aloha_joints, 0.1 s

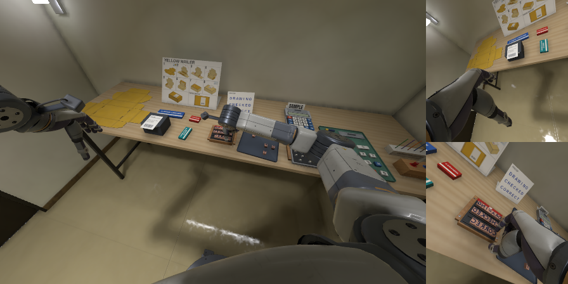R joints 62 41 -69 101 -147 92 -97, 606 -228 73, 0 0 -100, 86 -52 0, 20, tips 15 23 125, 15 72 126, 7 43 74, -10 40 66, -21 39 59. L joints 65 57 -42 121 61 -97 49, 517 260 257, 0 0 -100, -100 0 0, 96, tips 15 12 123, 21 -106 124, 4 -106 125, -13 -107 122, -28 -104 102. Torso joints 642. Base. Camera 127 -21 574, 66 -18 -73, -26 -96 0
[1.134, 0.997, -0.729, 2.119, 1.061, -1.697, 0.852, 1.00, 0.015, 0.012, 0.123, 0.021, -0.106, 0.124, 0.004, -0.106, 0.125, -0.013, -0.107, 0.122, -0.028, -0.104, 0.102, 1.079, 0.722, -1.196, 1.762, -2.566, 1.608, -1.692, 0.20, 0.015, 0.023, 0.125, 0.015, 0.072, 0.126, 0.007, 0.043, 0.074, -0.010, 0.040, 0.066, -0.021, 0.039, 0.059, 0.642, 0.000, 0.000, 0.000]

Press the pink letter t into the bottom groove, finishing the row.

[1.134, 0.998, -0.729, 2.121, 1.061, -1.698, 0.853, 1.00, 0.015, 0.012, 0.123, 0.021, -0.106, 0.124, 0.004, -0.106, 0.125, -0.013, -0.107, 0.122, -0.028, -0.104, 0.102, 1.038, 0.875, -1.178, 1.878, -2.542, 1.583, -1.675, 0.20, 0.015, 0.023, 0.125, 0.015, 0.071, 0.126, 0.006, 0.043, 0.074, -0.010, 0.040, 0.065, -0.021, 0.039, 0.058, 0.642, 0.000, 0.000, 0.000]
